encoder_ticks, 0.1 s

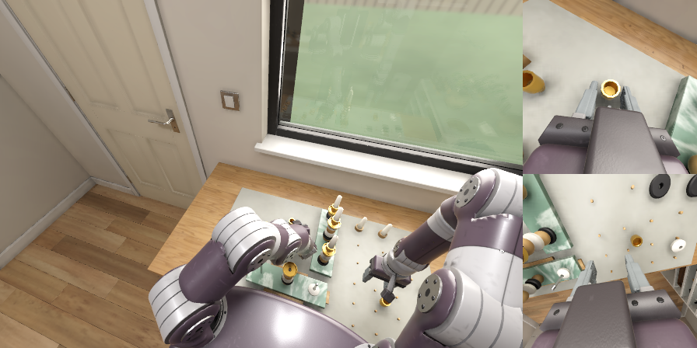R joints 15 35 20 123 2 2 -12, 337 -262 153, 0 0 -100, -8 -100 0, 54. L joints -34 59 73 24 -100 43 148, 529 49 28, 71 32 -62, 40 -91 -1, 44. Torso joints 808. Base. Camera 18 24 903, 64 22 -74, 32 -95 0
2216,2442,2273,3450,2068,2076,1913,54,1657,2722,2875,2320,911,2533,3736,44,808,0,0,2048

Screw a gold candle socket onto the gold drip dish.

2244,2457,2270,3428,2070,2087,1883,60,1657,2676,2895,2341,917,2531,3727,44,808,0,0,2048
